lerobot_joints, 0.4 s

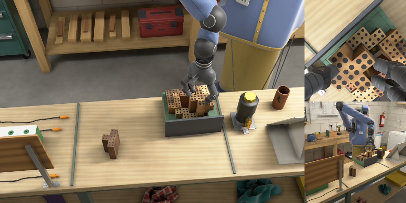R joints 130 19 -123 113 -59 27 -79, 681 -21 175, 1 0 -100, -17 -98 0, 55, tips 0 -39 176, 15 39 178, -15 39 178. Torso joints 614. Base. Camera 1534 279 1258, -53 -33 -78, -49 87 -3
{"j1.pos": 130.0, "j2.pos": 18.7, "j3.pos": -122.7, "j4.pos": 112.9, "j5.pos": -58.9, "j6.pos": 27.0, "j7.pos": -79.2, "grip.pos": 36, "thumb_x.pos": 0.0, "thumb_y.pos": -38.7, "thumb_z.pos": 176.1, "index_x.pos": 15.2, "index_y.pos": 38.9, "index_z.pos": 177.7, "middle_x.pos": -15.2, "middle_y.pos": 38.7, "middle_z.pos": 177.7, "t1.pos": 614.1, "forward.pos": 0.0, "left.pos": 0.0, "turn_left.pos": 0.0}

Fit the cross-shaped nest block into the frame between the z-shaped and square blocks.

{"j1.pos": 129.3, "j2.pos": 18.7, "j3.pos": -122.9, "j4.pos": 113.0, "j5.pos": -58.7, "j6.pos": 26.2, "j7.pos": -79.2, "grip.pos": 27, "thumb_x.pos": 0.0, "thumb_y.pos": -17.1, "thumb_z.pos": 170.3, "index_x.pos": 15.2, "index_y.pos": 20.7, "index_z.pos": 173.7, "middle_x.pos": -15.2, "middle_y.pos": 21.6, "middle_z.pos": 173.9, "t1.pos": 614.1, "forward.pos": 0.0, "left.pos": 0.1, "turn_left.pos": 0.0}
